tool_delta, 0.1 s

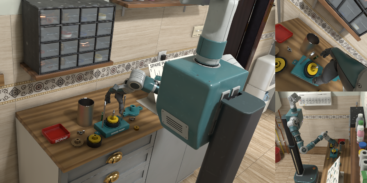R -4 732 1190, -1 100 2, -68 -2 74, 85, tips 15 -3 124, 24 97 125, 6 97 125, -10 40 66, -22 39 59. Base. Camera 1721, 7 47 88, 99 -15 0

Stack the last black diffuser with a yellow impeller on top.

R536488465501500501501t500500500i500500500m500500500r500500500l500500500 B500500500
